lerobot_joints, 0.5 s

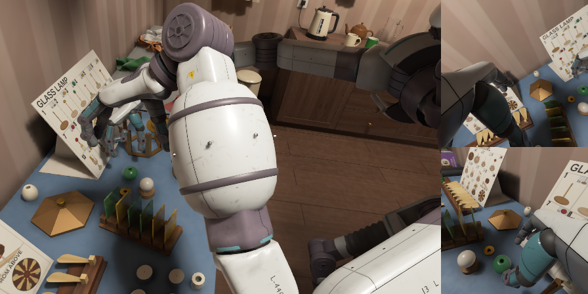R joints 105 41 -87 71 114 -46 -12, 878 -146 850, -24 36 -90, 82 57 1, 43, tips 22 14 154, 22 100 155, 8 54 93. L joints 95 31 -40 109 43 -108 46, 770 127 1112, 0 0 -100, -100 0 0, 119, tips 22 14 152, 30 -130 154, 6 -130 154. Torso joints 408. Base. Camera 618 588 1481, -4 -79 -61, -99 -5 14
{"right_j1.pos": 105.2, "right_j2.pos": 40.9, "right_j3.pos": -86.7, "right_j4.pos": 70.9, "right_j5.pos": 114.4, "right_j6.pos": -46.4, "right_j7.pos": -11.5, "right_grip.pos": 36, "right_thumb_x.pos": 21.7, "right_thumb_y.pos": 14.4, "right_thumb_z.pos": 153.6, "right_index_x.pos": 21.6, "right_index_y.pos": 100.4, "right_index_z.pos": 154.8, "right_middle_x.pos": 8.5, "right_middle_y.pos": 54.4, "right_middle_z.pos": 93.1, "left_j1.pos": 94.6, "left_j2.pos": 31.4, "left_j3.pos": -40.1, "left_j4.pos": 109.2, "left_j5.pos": 43.4, "left_j6.pos": -108.0, "left_j7.pos": 46.4, "left_grip.pos": 100, "left_thumb_x.pos": 21.6, "left_thumb_y.pos": 13.6, "left_thumb_z.pos": 151.9, "left_index_x.pos": 29.9, "left_index_y.pos": -129.6, "left_index_z.pos": 153.6, "left_middle_x.pos": 5.8, "left_middle_y.pos": -130.2, "left_middle_z.pos": 154.5, "t1.pos": 408.3, "forward.pos": 0.0, "left.pos": 0.0, "turn_left.pos": 0.0}

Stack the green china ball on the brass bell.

{"right_j1.pos": 104.3, "right_j2.pos": 39.5, "right_j3.pos": -86.0, "right_j4.pos": 68.6, "right_j5.pos": 114.7, "right_j6.pos": -46.9, "right_j7.pos": -14.1, "right_grip.pos": 36, "right_thumb_x.pos": 21.7, "right_thumb_y.pos": 14.8, "right_thumb_z.pos": 153.7, "right_index_x.pos": 21.6, "right_index_y.pos": 101.1, "right_index_z.pos": 154.9, "right_middle_x.pos": 8.5, "right_middle_y.pos": 54.0, "right_middle_z.pos": 93.1, "left_j1.pos": 94.6, "left_j2.pos": 31.4, "left_j3.pos": -40.0, "left_j4.pos": 109.1, "left_j5.pos": 43.5, "left_j6.pos": -108.0, "left_j7.pos": 46.4, "left_grip.pos": 100, "left_thumb_x.pos": 21.6, "left_thumb_y.pos": 13.6, "left_thumb_z.pos": 151.9, "left_index_x.pos": 29.9, "left_index_y.pos": -129.6, "left_index_z.pos": 153.6, "left_middle_x.pos": 5.8, "left_middle_y.pos": -130.2, "left_middle_z.pos": 154.5, "t1.pos": 408.1, "forward.pos": 0.0, "left.pos": -0.1, "turn_left.pos": 0.0}
